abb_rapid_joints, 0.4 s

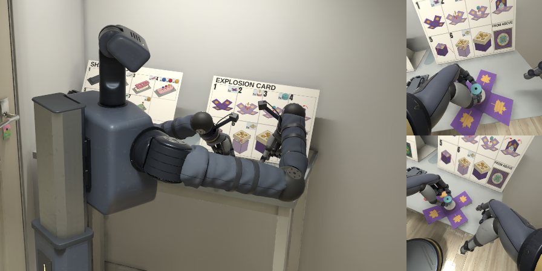R joints 71 32 -58 83 82 -79 24, 584 -83 122, -36 23 -90, 84 50 -21, 72, tips 15 -12 123, 15 106 124, 6 44 74, -10 40 66, -21 39 60. L joints 51 21 -56 110 15 -103 107, 574 56 72, 29 -35 -89, -75 -66 1, 13, tips 15 -27 124, 15 -66 125, 7 -44 67, -10 -41 59, -21 -41 53. Torso joints 652. Base. Camera -809 -1343 921, 62 70 -36, 76 -65 4
T_ROB_R: MoveAbsJ [71.4,31.6,-58.0,83.4,82.4,-79.3,23.7], vmax, fine, tool0;
T_ROB_R: g_MoveTo 72.0;
T_ROB_R: Set_thumb [15.1,-12.3,123.0];
T_ROB_R: Set_index [15.3,105.6,123.7];
T_ROB_R: Set_middle [6.3,43.9,74.2];
T_ROB_R: Set_ring [-9.8,40.4,66.1];
T_ROB_R: Set_little [-21.5,38.8,60.0];
T_ROB_L: MoveAbsJ [51.4,21.0,-56.4,110.3,14.7,-102.5,106.7], vmax, fine, tool0;
T_ROB_L: g_MoveTo 13.3;
T_ROB_L: Set_thumb [15.3,-26.6,124.0];
T_ROB_L: Set_index [15.2,-66.3,125.1];
T_ROB_L: Set_middle [6.5,-43.6,66.7];
T_ROB_L: Set_ring [-9.5,-40.7,59.4];
T_ROB_L: Set_little [-21.2,-40.8,53.5];
Set_torso [651.8];
Set_base [0.0,0.0,0.0];

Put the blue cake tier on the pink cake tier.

T_ROB_R: g_MoveTo 71.7;
T_ROB_R: Set_thumb [14.9,-12.0,123.1];
T_ROB_R: Set_index [15.6,105.6,124.2];
T_ROB_R: Set_middle [6.5,43.7,74.9];
T_ROB_R: Set_ring [-9.9,40.5,66.6];
T_ROB_R: Set_little [-20.8,38.7,60.1];
T_ROB_L: MoveAbsJ [50.0,21.3,-56.9,109.7,13.7,-100.8,107.0], vmax, fine, tool0;
T_ROB_L: g_MoveTo 0.0;
T_ROB_L: Set_thumb [15.9,-30.7,123.2];
T_ROB_L: Set_index [15.7,-62.0,124.1];
T_ROB_L: Set_middle [6.5,-43.7,66.6];
T_ROB_L: Set_ring [-9.6,-40.9,59.3];
T_ROB_L: Set_little [-20.8,-40.8,53.4];
